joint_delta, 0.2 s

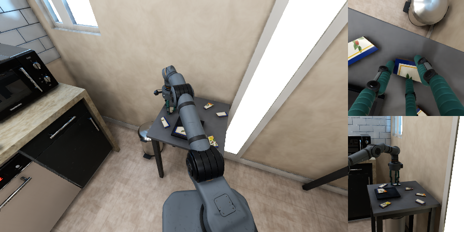R joints -18 7 68 39 -24 85 37, 723 148 841, 3 1 -100, 77 63 3, 48. Torso joints 715. Base. Camera 19 164 1548, 67 -4 -74, -6 -100 0

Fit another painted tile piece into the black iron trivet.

R504495489495492521493495 B500500500
